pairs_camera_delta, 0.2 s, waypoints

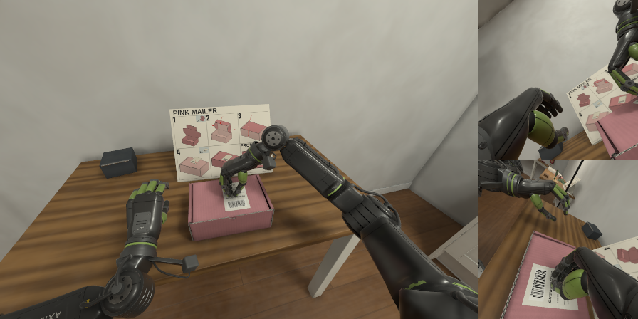R -22 106 563, -7 87 48, -99 -11 5, 2, tips 15 38 124, 21 56 125, 4 54 124, -12 57 122, -27 59 109. L -204 99 486, -11 -15 98, 7 99 15, 30, tips 15 -24 124, 21 -70 125, 4 -69 125, -12 -70 122, -27 -72 109. Base. Camera 1334, 0 -82 -58

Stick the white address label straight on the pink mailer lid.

R: position x=-15 y=+12 z=-14 rotation rx=-0.2 ry=+0.0 rz=-0.1 grip=+3 thumb thumb_x=+0 thumb_y=+0 thumb_z=+0 index index_x=+0 index_y=+0 index_z=+0 middle middle_x=+0 middle_y=+5 middle_z=+2 little little_x=+0 little_y=+1 little_z=+0 | L: position x=+0 y=+0 z=+0 grip=+1 thumb thumb_x=+0 thumb_y=+0 thumb_z=+0 index index_x=+0 index_y=+0 index_z=+0 middle middle_x=+0 middle_y=+0 middle_z=+0 ring ring_x=+0 ring_y=+0 ring_z=+0 little little_x=+0 little_y=-1 little_z=+0 | base forward=+0 left=+0 turn_left=+0.0
